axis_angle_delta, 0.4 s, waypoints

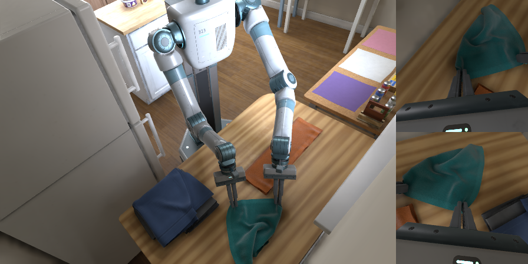R 707 -290 800, 46 -17 -87, -33 -94 1, 5. L 798 -123 800, 43 -31 -85, -59 -81 -1, 5. Base. Camera 1108 -550 1882, -60 23 -76, 49 86 -12

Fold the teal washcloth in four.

right position: 0.1 0.2 0.5; rotation: 0.71 0.66 0.25 0.5; gripper: 0.7
left position: -0.1 -0.1 0.4; rotation: 0.21 0.98 -0.01 0.5; gripper: 0.7
base: 0.0 0.0 0.0
